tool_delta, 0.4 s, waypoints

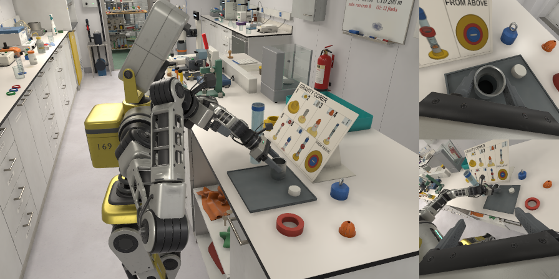R -5 361 836, 44 61 66, 69 24 -68, 110. L 252 663 1107, 74 64 -21, -28 0 -96, 57. Base. Camera 726, -1 45 90, 100 2 0

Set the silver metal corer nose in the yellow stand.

R500499501 L527500477500500500490 B501500500
